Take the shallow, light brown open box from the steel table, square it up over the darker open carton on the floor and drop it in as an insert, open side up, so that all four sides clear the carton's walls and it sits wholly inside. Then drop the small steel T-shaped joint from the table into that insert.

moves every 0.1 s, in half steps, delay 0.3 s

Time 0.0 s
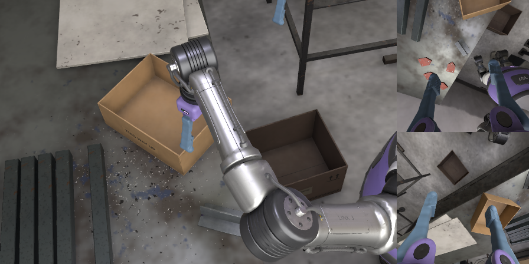C556 R534748507500600500438500421100e612706520 L478734408500600500562500579100e509696336

hold
R500504500 L500504500
R500514500e500514500 L500514500e500514500
R500528500e500530500 L500528500e500530500
R500540500e500540500 L500540500e500540500
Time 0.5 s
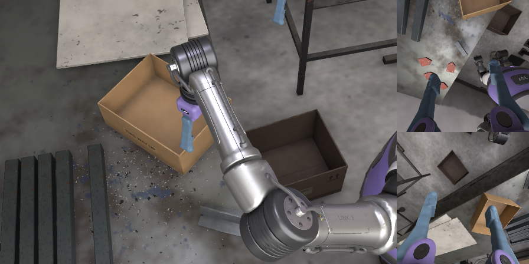C556 R534748507500600500438500421100e612706520 L478734408500600500562500579100e509696336

R500550500e501544502 L500550500e499544498
R500552500e501546502 L500552500e499544498
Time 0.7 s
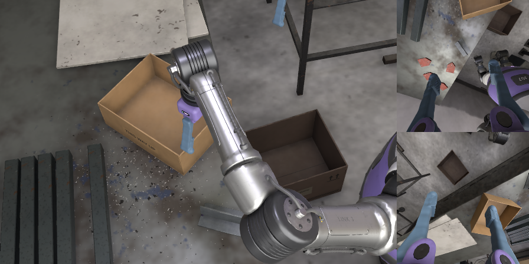C556 R534751507500600500438500421100e612707520 L478736408500600500562500579100e509698336

R500544500e500544500 L500544500e500542500
R500542500e500542500 L500542500e500542500
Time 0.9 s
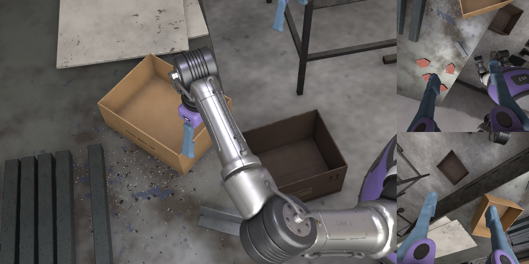C556 R534756507500600500438500421100e612712520 L478741408500600500562500579100e509702336

R500540500e500542500 L500540500e500542500
R500542500e500542500 L500542500e500542500
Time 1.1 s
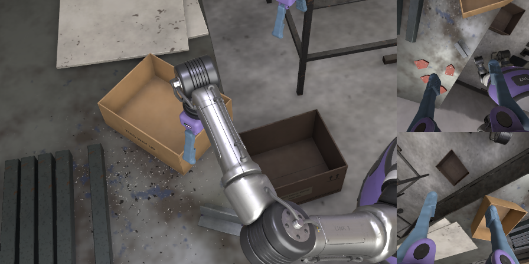C556 R534762507500600500438500421100e612717521 L478747408500600500562500579100e509707336

R500542500e500542500 L500542500e500542500
R500540500e500540500 L500540500e500542500
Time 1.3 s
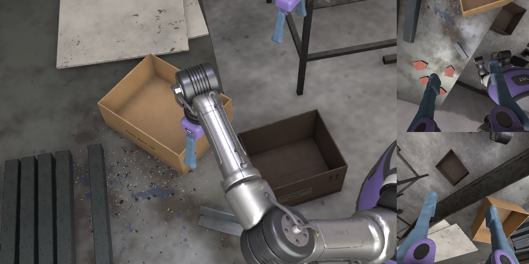C556 R534766507500600500438500421100e612722521 L478752408500600500562500579100e509712336

R500538500e500540500 L500538500e500540500
R500538500e500540500 L500538500e500540500
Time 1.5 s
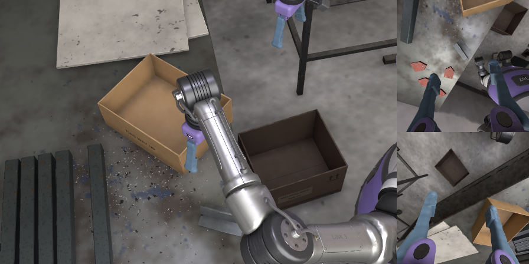C556 R534771507500600500438500421100e612726521 L478756408500600500562500579100e509717336

R500532500e499538498 L500532500e501538502
R500520500e500528496 L500520500e502528504
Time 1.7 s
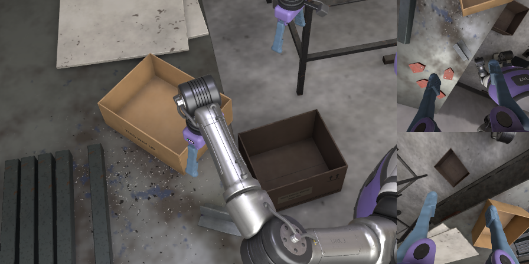C556 R534776507500600500438500421100e612731521 L478761408500600500562500579100e509721336

hold
R500500500
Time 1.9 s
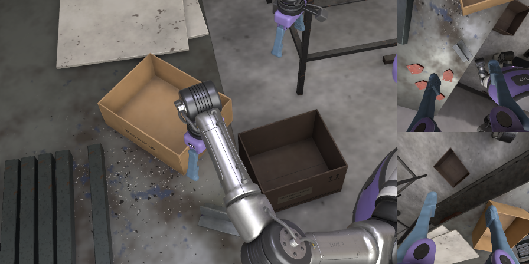C556 R534780507500600500438500421100e612736521 L478765408500600500562500579100e509726336

hold
hold
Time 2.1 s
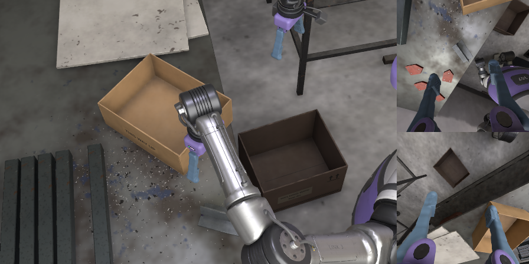C556 R534781507500600500438500421100e612739520 L478767408500600500562500579100e509729336

hold
L498502510501508502460
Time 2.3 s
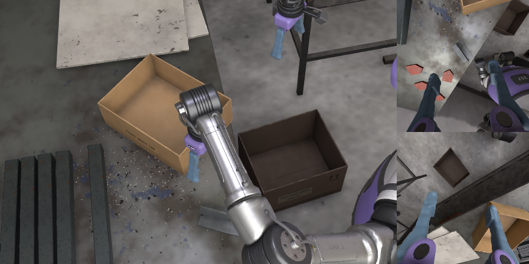C556 R534781507500600500438500421100e612739520 L478766408500600500562500579100e509729337

L498502523500516504460
L497502537501524506460
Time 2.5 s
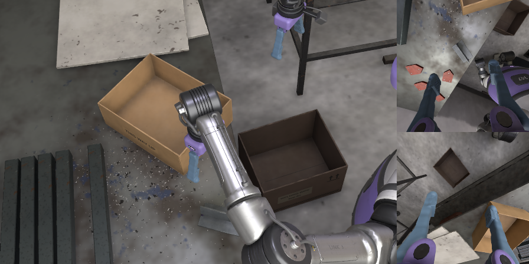C556 R533781507500600500438500421100e612739520 L478767408500600500562500579100e509729336

L496500544502530508460
L496502548502534510482
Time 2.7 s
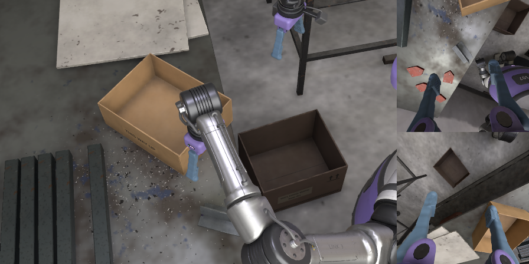C556 R534781507500600500438500421100e612739520 L478767410499600500565500576099e509729337

L497502550504536509500
L497502550504536509500
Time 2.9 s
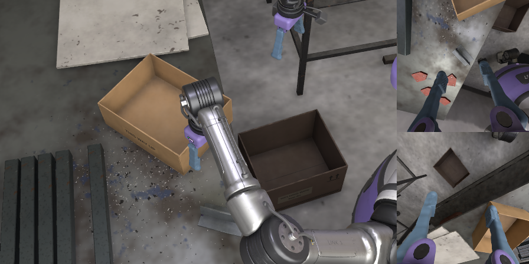C556 R534781507500600500438500421100e612739520 L477767414496600501572502569061e509729340

L496502548504534509500
L496504548506534508500
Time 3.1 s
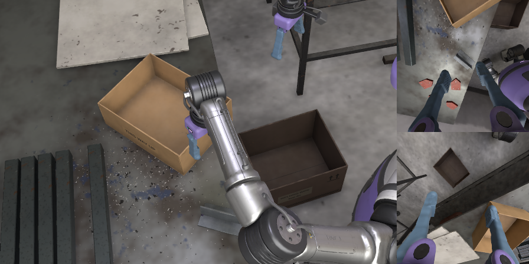C556 R534781507500600500438500421100e612739520 L477767420493600502581504559050e508728344

L497504550506534508500
L497504550506534508500
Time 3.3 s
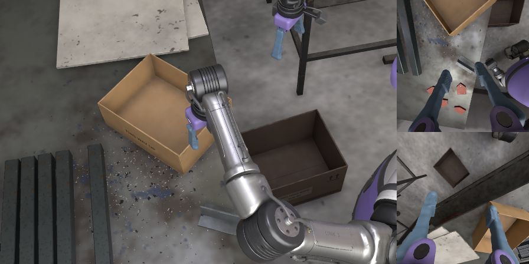C556 R534781507500600500438500421100e612739520 L477767425490599505588506547050e507728347

L497504550508536507500
L496506548508536507500
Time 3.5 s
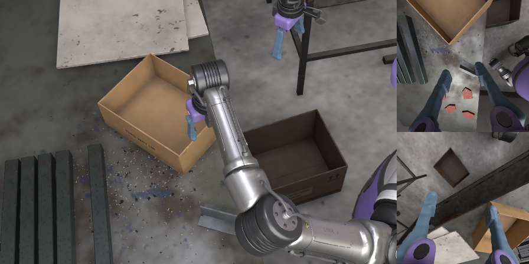C556 R534781507500600500438500421100e612739520 L476768431488599509593508535050e507728350

L497508546507534506500e481524520
L497512546509534505500e475532518
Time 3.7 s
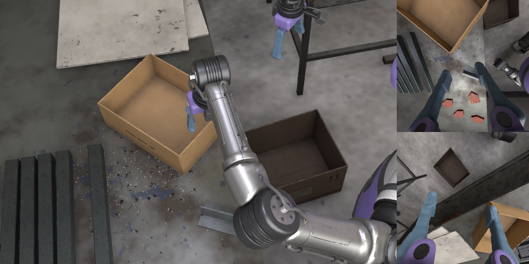C556 R534781507500600500438500421100e612739520 L476768436486598512597511522050e506728353

L496516544509534505500e476534515
L497520541509534505500e480530514
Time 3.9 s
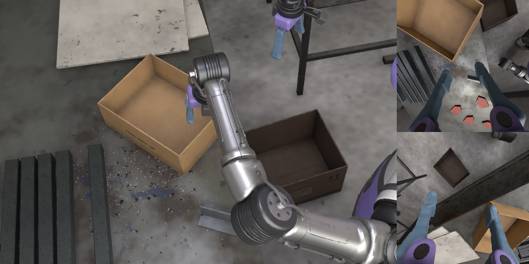C556 R534781507500600500438500421100e612739520 L476769442486598517599513509050e505730356

L499524540511536504500e483528510
L499532536511536504500
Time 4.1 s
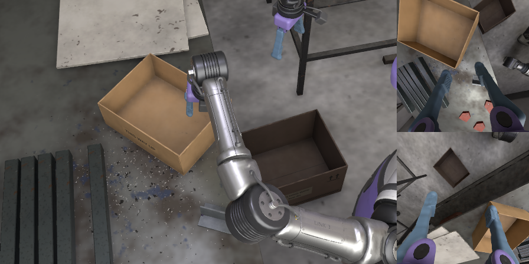C556 R533781507500600500438500421100e612739520 L475770447487597522599514496050e502733358

L499540531511534504500
L501550526510534502500
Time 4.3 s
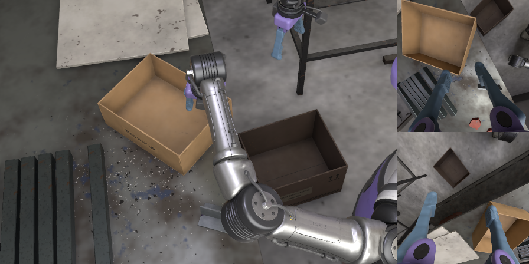C556 R534781507500600500438500421100e612739520 L475772451489596527597516483050e500736360

L501560522509534500500
L500570518509532500500
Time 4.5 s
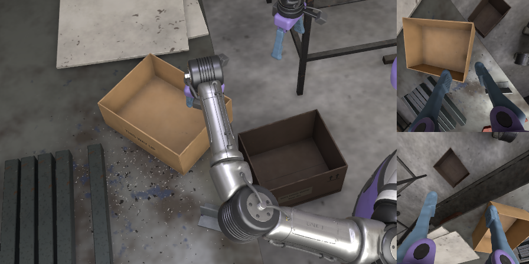C556 R534781507500600500438500421100e612739520 L475776455491594532594518471050e498740361

L500576513509528500500e487530491
L501566506506518499500e491520491
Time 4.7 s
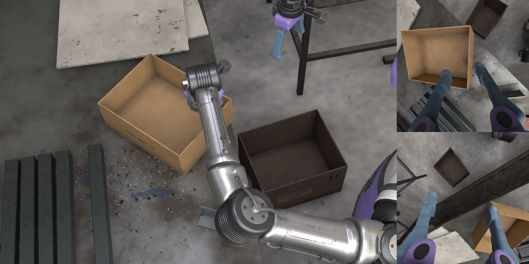C556 R534781507500600500438500421100e612739520 L475782458495593536589520459050e496743361

L500546500e496508495
L502524499
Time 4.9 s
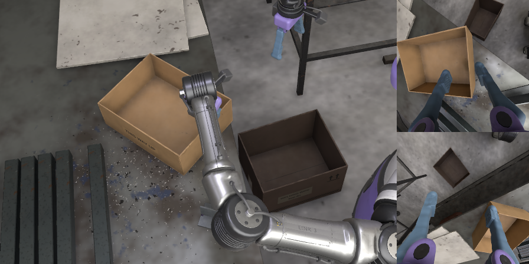C556 R533781507500600500438500421100e612739520 L475791460500592539583522449050e494748361

L500506500
hold
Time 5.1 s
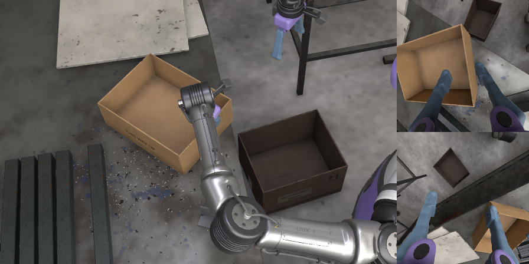C556 R533781507500600500438500421100e612739520 L475797461502591541581523445050e493750360

hold
L500516500
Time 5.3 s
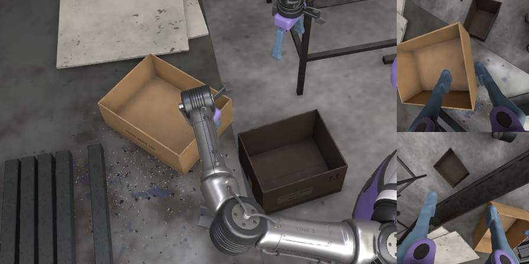C556 R533781507500600500438500421100e612739520 L475799460502591541581523445050e493750360

L500534500
L499550498
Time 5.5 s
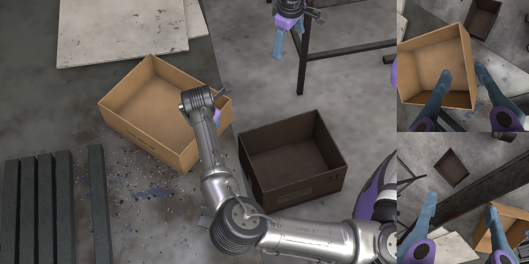C556 R534781507500600500438500421100e612739520 L475799460502591541581523445050e493750360

L500556500e499502503
L498550501e502498504
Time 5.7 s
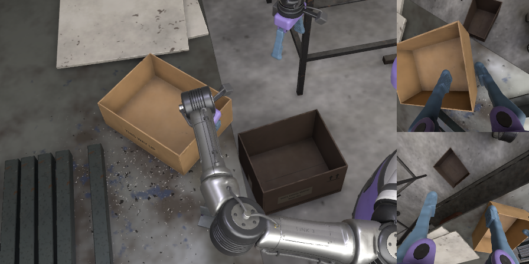C556 R534781507500600500438500421100e612739520 L475802460502591541581523445050e493751360

L498536501
L499532498
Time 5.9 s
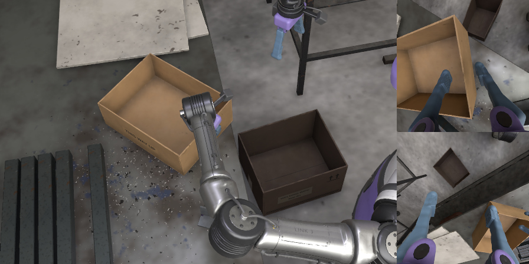C556 R534781507500600500438500421100e612739520 L475808460502591541581522445050e492752360

L500526500
L500514500
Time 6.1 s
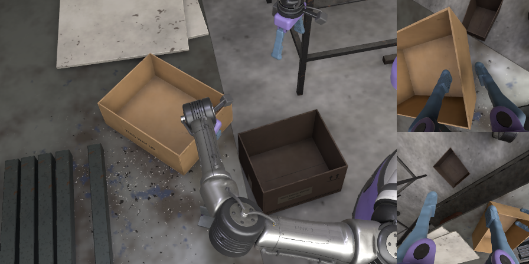C556 R534781507500600500438500421100e612739520 L475813460502591541581523445050e492752360

hold
hold
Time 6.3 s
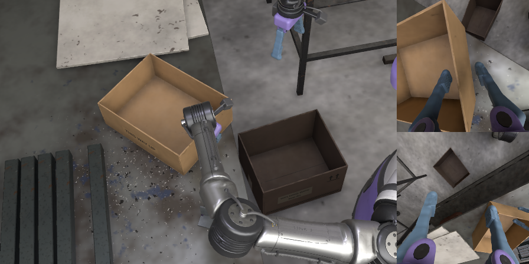C556 R534781507500600500438500421100e612739520 L475816460502591541581523445050e492753361

L500500500500500500460
L500500500500500500460
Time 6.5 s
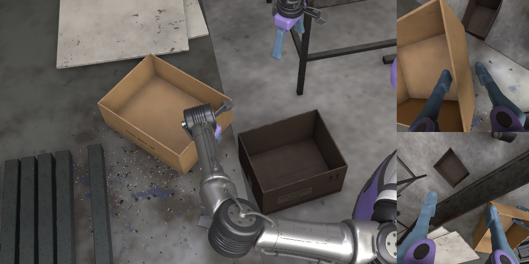C556 R534781507500600500438500421100e612739520 L475817460502591541581523445050e492754361

L500500500500500500460
L500500500500500500466
hold
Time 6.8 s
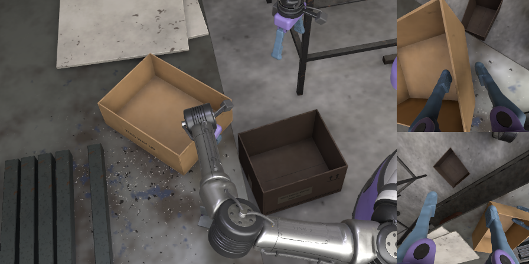C556 R534781507500600500438500421100e612739520 L475817460502591541581523445050e492754361

hold
L500498500
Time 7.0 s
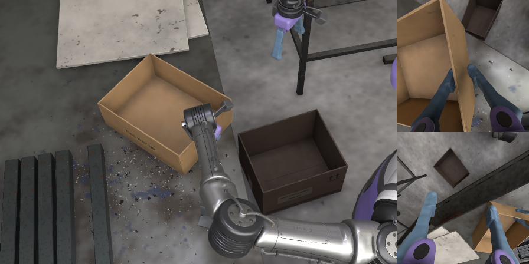C556 R534781507500600500438500421100e612739520 L475817460502591541581523445011e492754361

L501486497
L503470496
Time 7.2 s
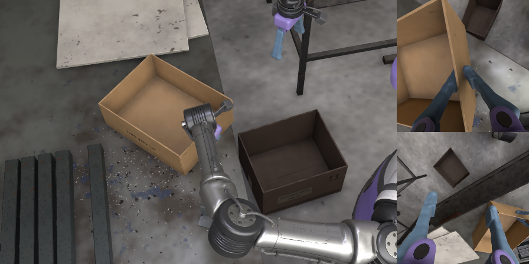C556 R534781507500600500438500421100e612739520 L475817460502591541581523445004e491754361

L505456497
L505450497
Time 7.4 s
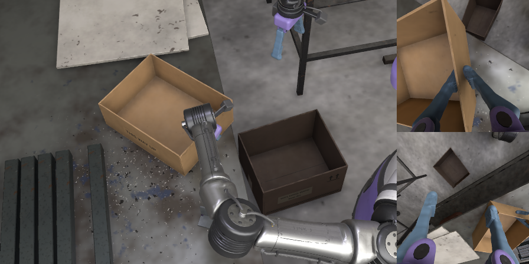C556 R534781507500600500438500421100e612739520 L475817460502591541581523445003e492754361

L505456496
L503468496
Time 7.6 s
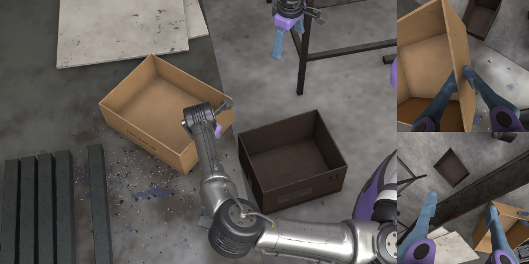C556 R533781507500600500438500421100e612739520 L475814460503591540581522445003e492753360

L502484499
L500494500
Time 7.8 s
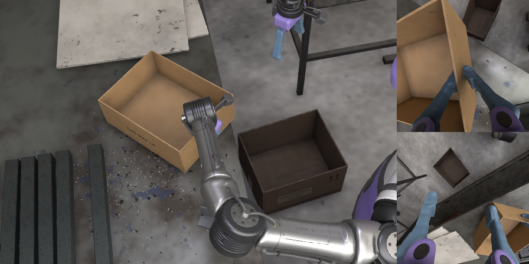C556 R534781507500600500438500421100e612739520 L476809460503591540581522445003e493751360

hold
hold
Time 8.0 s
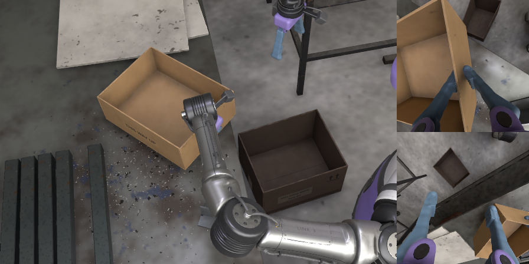C556 R534781507500600500438500421100e612739520 L476805459503591540581522445003e493749359

R505500497498504501460 L519496498502506504500
R512498492496510502460 L541492494502514504500
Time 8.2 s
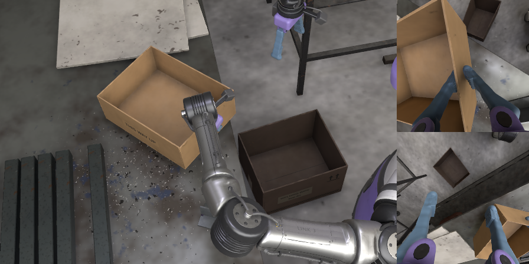C556 R533781507500600500438500421100e612739520 L476805459503591540581522445003e493749359

R518494487497516504460 L564488490504522503500
R522494485495520504500 L578490488503528501500
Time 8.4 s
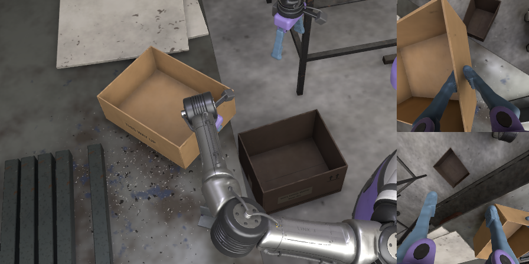C556 R534781507500600500438500422100e612739520 L477805459503591540580522445003e493749359

R524496485494522505466 L589490487501530502500
R525496484494524507500 L593492486501530502500
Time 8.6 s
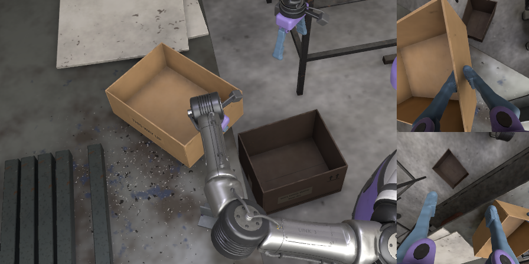C556 R535781506499600498434498425094e613739521 L482804458504591541576523440003e494748357

R528494480494526507500 L594496485503532501500
R528496480494526507500 L594498485502532499500
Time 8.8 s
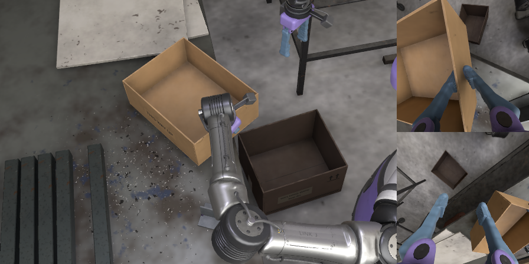C556 R538781504497600497428495431054e616738522 L492803457509591541569524431003e494748355

R527498483494524507500 L593498486500530500500e498502501
R527498483494524507500 L593498486503530501500e499502503
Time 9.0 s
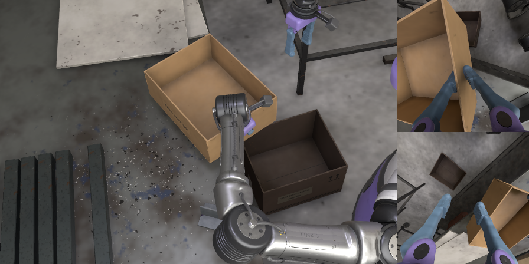C556 R541780502493600495422492438050e620738524 L502802455513591539560524424003e495746354

R526500481494526507500 L588500485503530501500
R526504481496526506500e537490505 L580498487502526499500
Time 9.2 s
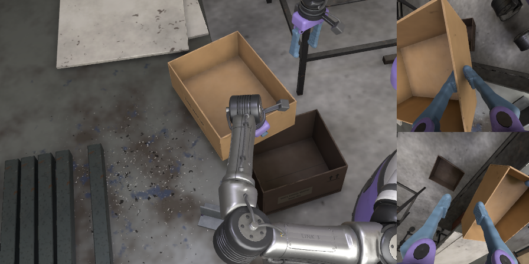C556 R544780500490599494416489446050e624737525 L513802453518591538550525417003e495746353

R525508484497524508500e537490503 L560498492502520499500
R525512484497524508500 L539500493502514499500
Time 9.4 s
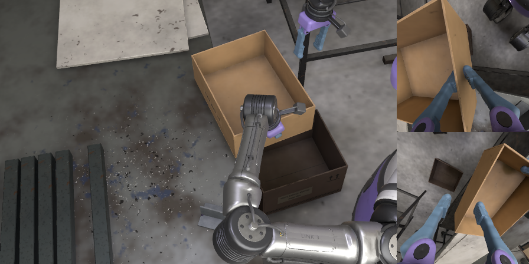C556 R547780498487599493412485455050e628736526 L523802452522591536540525412003e495746353

R525530484496522506500 L521500497
R522544485496520506500
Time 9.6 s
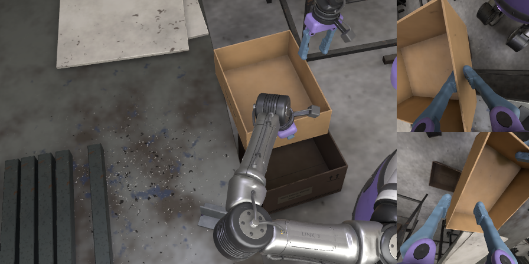C556 R550780496483598494408482464050e632735527 L531802450525591534531525408003e495745355

R514548491498514505500
R507546497
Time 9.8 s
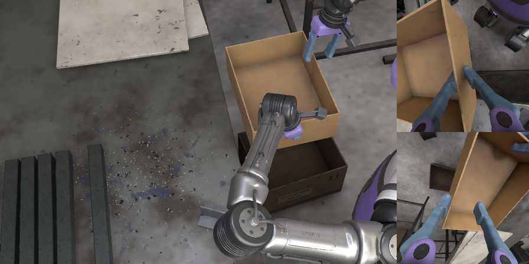C556 R553782494479598494406479473050e637735528 L535802450527591532527525407003e495745356

R502538499500502500500
R500532500e496504502
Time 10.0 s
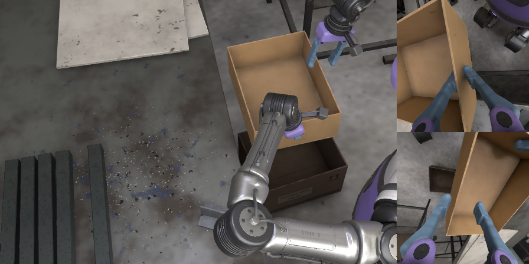C556 R555788492477597495405476480050e640736529 L535802450527591532528525407003e495745356

R500532500e498502501
R502532499
